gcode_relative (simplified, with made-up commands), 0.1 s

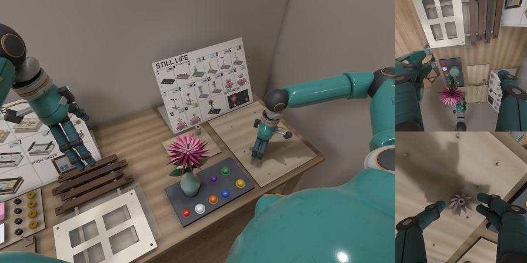R 404 -238 45, -1 2 -100, -55 83 3, 54, tips 0 -36 146, 12 35 147, -12 35 147. L 477 291 343, -4 -19 -98, 98 -18 -1, 126, tips 0 75 145, 12 -74 147, -12 -74 147. Base. Camera 47 227 750, 58 -32 -75, -49 -87 -1

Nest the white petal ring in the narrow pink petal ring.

T1 G91 G1 X0.0 Y-1.0 Z-1.8 A0.0 B0.0 C0.0 S50.6
T1 M100 (thumb) 0.0 2.1 0.0
T1 M100 (middle) 0.0 -0.9 0.0
